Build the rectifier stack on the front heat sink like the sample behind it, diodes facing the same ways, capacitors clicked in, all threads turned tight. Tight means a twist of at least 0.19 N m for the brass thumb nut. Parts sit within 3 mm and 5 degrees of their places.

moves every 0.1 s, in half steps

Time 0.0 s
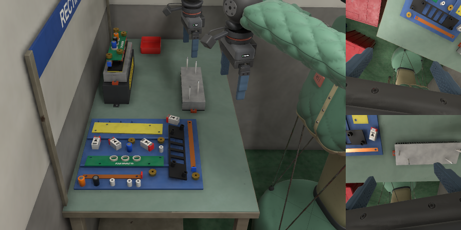C538 R517654555500600500478500598110e545618676 L540629455500600500478500598110e628594367

R502498501 L502498501
B501503500
B504512500
B508524500
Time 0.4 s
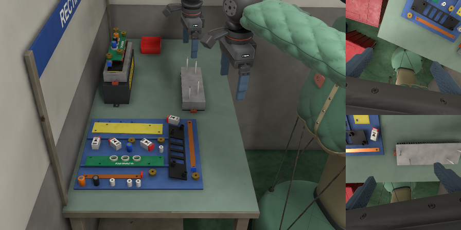C538 R517654553500600500478501598110e545618674 L540628453500600499478501598110e628594364

B512535499
B515544499
B517553499
B518557499
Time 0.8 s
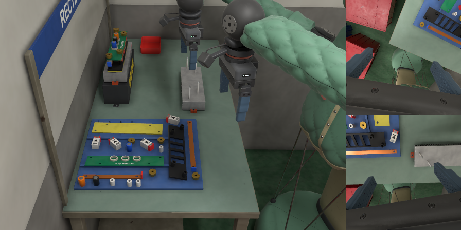C538 R514654531500600500478500598110e543618655 L538629431500600500478500598110e626594346

B520561499
B520559500
B518556500
B516550500
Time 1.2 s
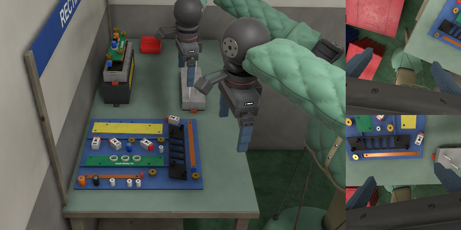C538 R512654505500600500478500598110e541618630 L535629405500600500478500598110e623594320

B514543500
B511534500
B507522500
B503510500
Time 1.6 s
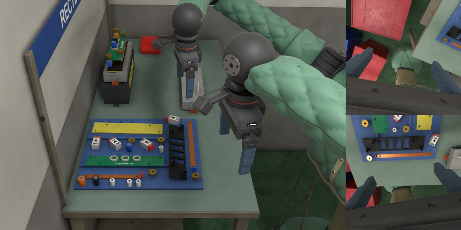C538 R511654492500600501478500598110e540618615 L534629393500600500478500598110e621593305

hold
hold
hold
hold
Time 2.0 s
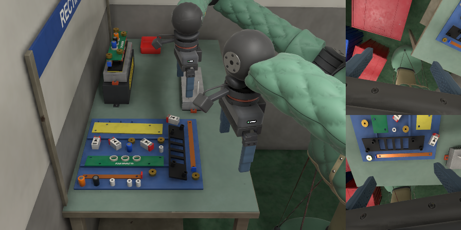C538 R511654493500600500478500598110e540618614 L534628393500600500478500598110e621594304

R501498496 L501500496 E499500
E484499
L503496503 E455498
E421496
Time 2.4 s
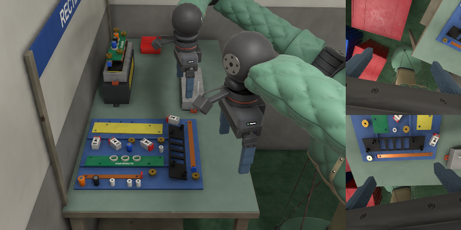C538 R511654493500600500478500598110e540618614 L534629393500600500478500598110e621594304

E395494
E387494
E400495
E430496
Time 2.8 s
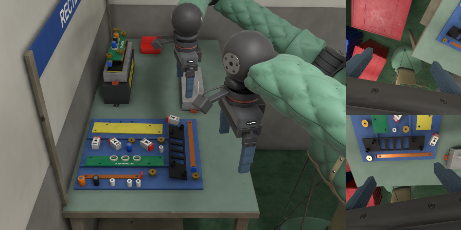C538 R511654493500600500478500598110e540618614 L534629393500600500478500598110e621594304

hold
hold
hold
hold
hold
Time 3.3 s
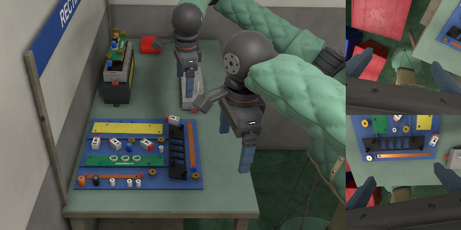C538 R511654493500600500478500598110e540618614 L534629393500600500478500598110e621594304

hold
R497534503
R489570506500502500500
R468582517500506500500e492540507
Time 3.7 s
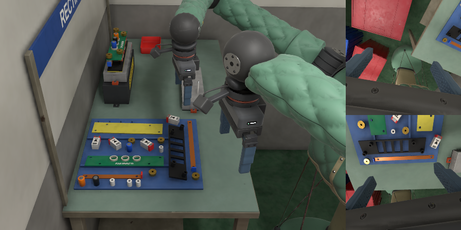C538 R509664494500600500479500598110e539622615 L534629393500600500478500598110e621594304

R445578525500508500460
R423574534500510500500
R404574541500512500500
R393574545501512502500e490540502
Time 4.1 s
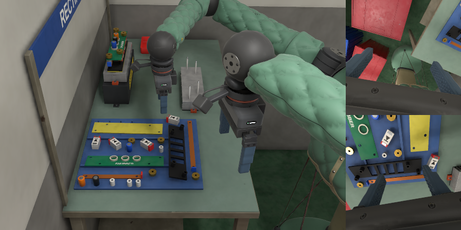C538 R491680501501600500487500599070e539631617 L534629393500600500478500598110e621594304

R392574548499514503500e490532497
R393574545499514503500
R397572545501514502500
R414564537501510502500
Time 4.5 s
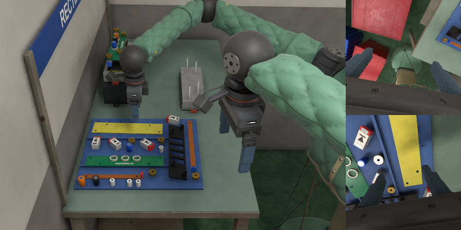C538 R469697511501600500497500600070e537638617 L534629393500600500478500598110e621594304

R432554528501508502500
R458536518501506502500
R479516508
hold
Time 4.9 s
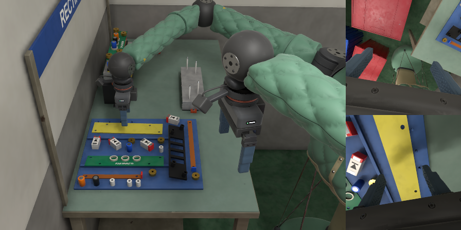C538 R460704514501600500500500600070e535642616 L534629393500600500478500598110e621594304

hold
R502496499
hold
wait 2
R503494497
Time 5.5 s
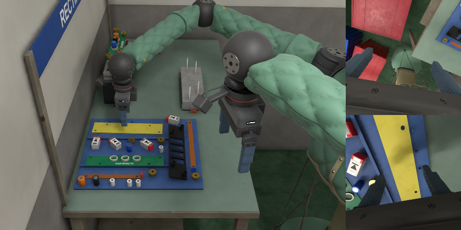C538 R460704514500600500500500600070e535642616 L534629393500600500478500598110e621594304

R505492496
hold
hold
hold
R502500499500502500500
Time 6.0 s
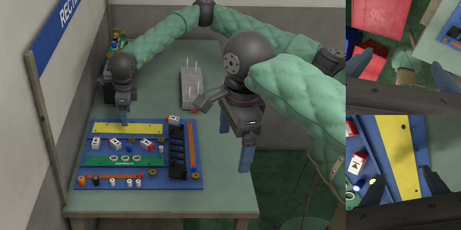C538 R460703514500600500500500600070e535642616 L534629393500600500478500598110e621594304

R500504500
R500512500
R502522499e493508494
R502532499e493508494
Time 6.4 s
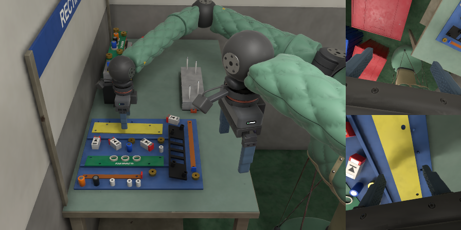C538 R460708514500600500501500600070e535643616 L534629393500600500478500598110e621594304

R502536499
R502534499
R502528499
R503516501
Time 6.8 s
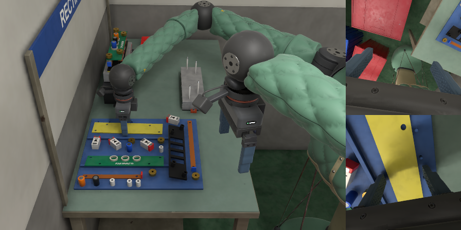C538 R460715514500600500501500600070e534645616 L534629393500600500478500598110e621594304

R503504501
R502498499
R502496499498500501460
R502496499498500501460
R502496499500500500460
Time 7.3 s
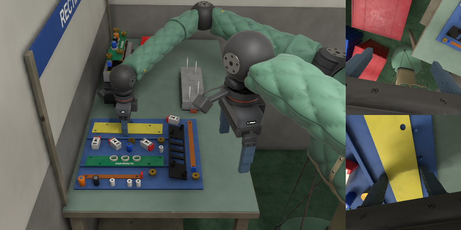C538 R460715514500600499501501600062e535646616 L534629393500600500478500598110e621594304

R502498499501500502490
R502498499500500500490
R502498499500500500490
hold
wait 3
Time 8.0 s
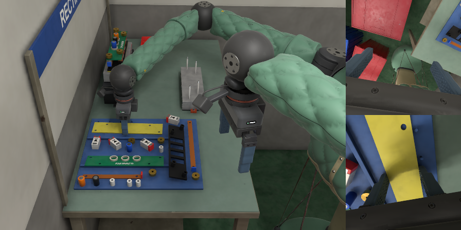C538 R460715514500600499501501600057e535646616 L534629393500600500478500598110e621594304

R502490499
R504476500
R508450503500502500500
R519426510500508500500
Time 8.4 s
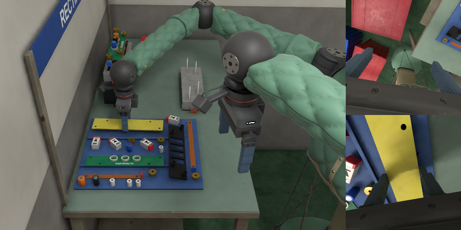C538 R461709514500600500502500600057e535644617 L534629393500600500478500598110e621594304

R546410530500520500500e528472528
R576404553500532500500e549472550
R603404574500544500500e576478576
R624408590499552498500e593492587
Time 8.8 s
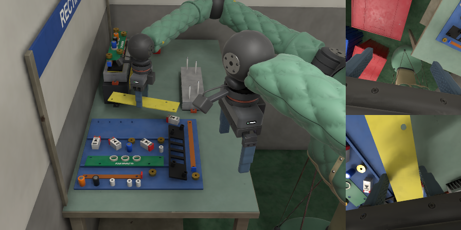C538 R478690527499600499528501596057e548638629 L534628393500600500478500598110e621594304

R626428595501554497500e599506586
R622450595501554497500e601518579
R608472592501556497500e601526573
R595488588501556497500
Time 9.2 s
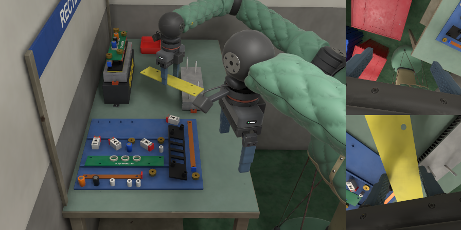C538 R499681544499600500559501580057e571642647 L534629394500600500478500598110e621594304

R583496584501554497500
R577498584500554500500
R565498582500556500500
R553498578500556500500
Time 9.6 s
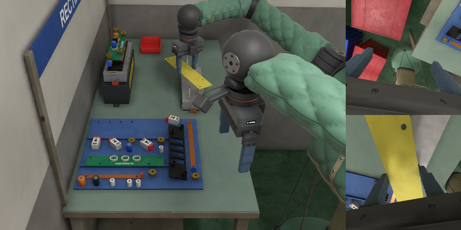C538 R516681564499600500589501546057e592651659 L534628394500600500478500598110e621594304

R539500575501556497500
R528504568501552497500
R521518561502548499500
R518532547501540502500
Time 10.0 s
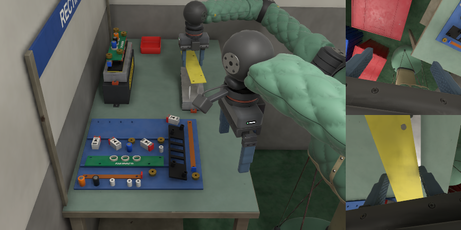C538 R522684578500600500599500511057e608658664 L534629393500600500478500598110e621594304

R511530530501526502500
R508518514500512500500
R503508503
R502500499500502500500
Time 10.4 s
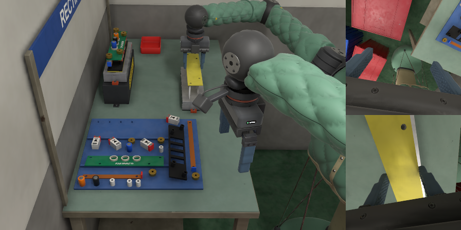C538 R523689581500600500600500502057e613660665 L534629393500600500478500598110e621594304

hold
hold
hold
R501500497
R501504497501500502500
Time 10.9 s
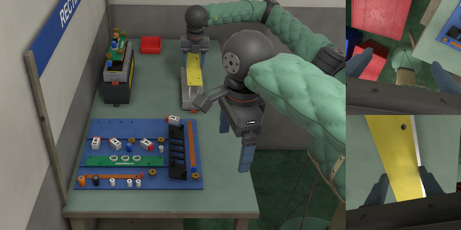C538 R523689581500600500600500502057e613660665 L534629394500600500478500598110e621594304

R502506499e497504499
R502508499e497506499
R502508499e493502498
R501506497e493500498
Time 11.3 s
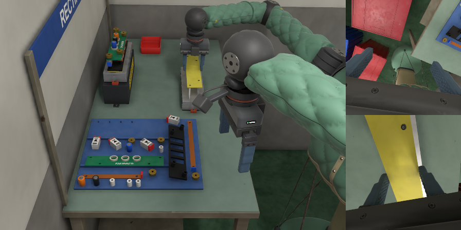C538 R523691581499600500600501501057e614661665 L534629393500600500478500598110e621594304

R501504497
hold
R504498499
hold
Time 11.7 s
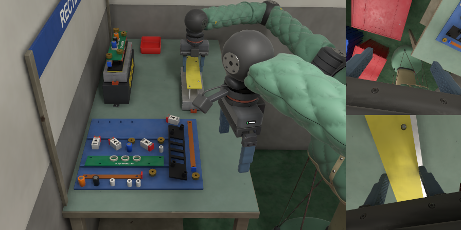C538 R522692581499600500600501501057e614662665 L534629393500600500478500598110e621594304

hold
R502500499
R502506499
R502516499
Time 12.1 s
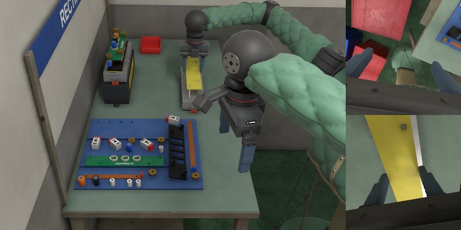C538 R522694581499600500600501501057e614662665 L534629393500600500478500598110e621594304

R504526499
R504532499
R501532497
R502532499
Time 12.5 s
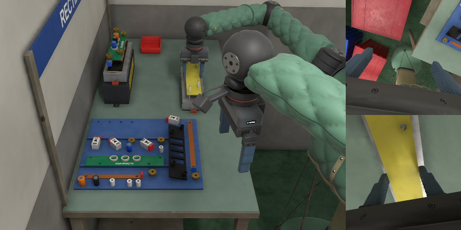C538 R523701581499600500600501502057e615662665 L534629394500600500478500598110e621594304

R502530499
R502520499
R502510499
hold
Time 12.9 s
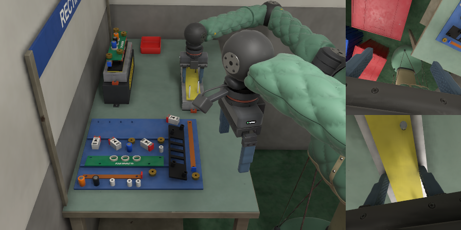C538 R522706581499600500600501502057e616662666 L534629394500600500478500598110e621594304

hold
hold
R501496497500500500510
R501496497500500500506
hold
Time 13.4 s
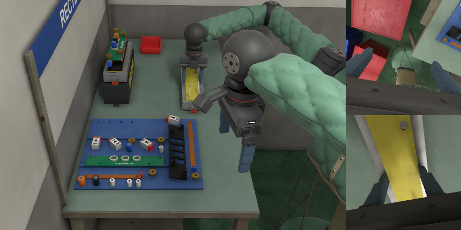C538 R522706581499600500600501502057e616662666 L534629393500600500478500598110e621594304

hold
R504492499
R504486499
R503466497
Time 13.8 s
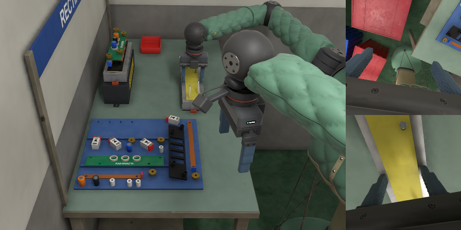C538 R523705581499600500600501502063e616662666 L534629394500600500478500598110e621594304

R501440491501504502500
R498424473500512504500
R495420446500524504500
R491436420500538504500
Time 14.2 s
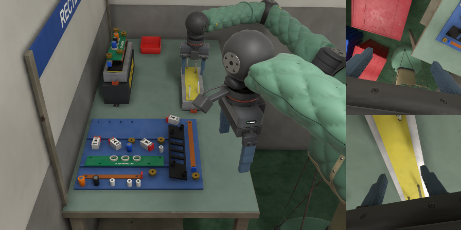C538 R522692576497600500600503492063e610659664 L534628393500600500478500598110e621594304

R487460394498548507500
R487482381497552508460e397454464
R486492373495556510500e389446457
R485494375493556511500e391444449
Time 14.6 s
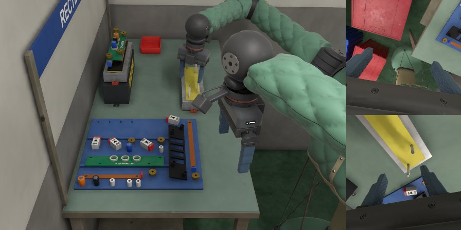C538 R518686552492600501590508456060e589650657 L534629393500600500478500598110e621594304

R488498372493556509500
R486498375493554509500
R486498373491554510500
R485500371489556511500e388450414
